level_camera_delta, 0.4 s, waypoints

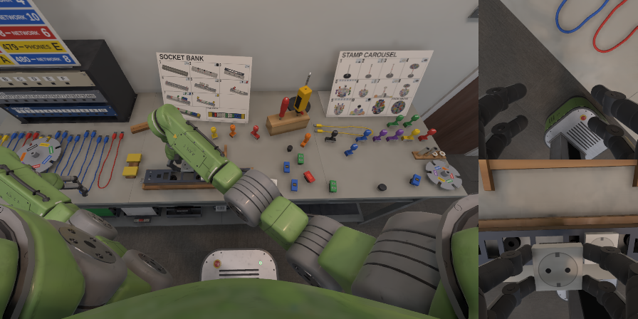R -193 674 355, 0 100 0, 100 0 2, 43, tips 18 -30 146, 18 29 146, -18 30 146, -18 -29 146. L -584 674 223, 0 100 0, 70 -1 72, 63, tips 19 40 146, 18 -39 147, -18 -40 146, -18 40 147. Base. Camera 798, 0 87 49, 100 0 0

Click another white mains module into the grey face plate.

R501500500500500500484t500515496i500476492m500476492r500524492 L501499500500500500501t500500500i500500500m500500500r500500501 B494552500
